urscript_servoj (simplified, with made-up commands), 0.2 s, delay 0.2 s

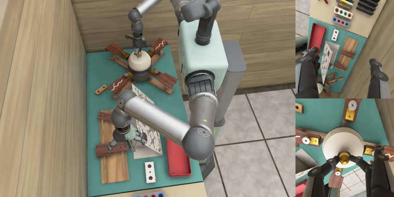R joints 75 83 -94 124 -78 -14 -116, 345 -416 237, -1 -5 -100, -39 -92 5, 21, tips 0 -21 144, 23 84 143, 0 18 146, -23 80 145. L joints 161 61 -147 122 -84 29 -23, 407 380 499, 0 0 -100, 94 35 0, 126, tips 0 76 145, 23 -74 147, 0 -74 147, -23 -74 147. Torso joints 930. Base. Camera 324 859 1565, -2 -56 -83, -100 3 0
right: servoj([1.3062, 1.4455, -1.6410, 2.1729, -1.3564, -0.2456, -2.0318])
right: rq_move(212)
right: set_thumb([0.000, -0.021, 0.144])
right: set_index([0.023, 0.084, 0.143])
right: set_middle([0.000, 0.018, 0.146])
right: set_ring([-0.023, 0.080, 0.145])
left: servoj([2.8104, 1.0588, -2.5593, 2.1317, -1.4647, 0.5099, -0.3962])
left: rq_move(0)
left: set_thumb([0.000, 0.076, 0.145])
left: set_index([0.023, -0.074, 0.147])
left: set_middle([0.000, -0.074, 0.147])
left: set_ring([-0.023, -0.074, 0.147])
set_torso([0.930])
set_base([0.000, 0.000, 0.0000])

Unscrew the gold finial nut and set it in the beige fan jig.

right: servoj([1.3177, 1.4763, -1.6627, 2.2016, -1.3167, -0.2697, -2.8155])
right: rq_move(240)
right: set_thumb([0.000, -0.019, 0.143])
right: set_index([0.023, 0.085, 0.143])
right: set_middle([0.000, 0.014, 0.145])
right: set_ring([-0.023, 0.079, 0.145])
left: servoj([2.8115, 1.0590, -2.5592, 2.1318, -1.4655, 0.5104, -0.3966])
set_base([0.000, 0.000, -0.0002])
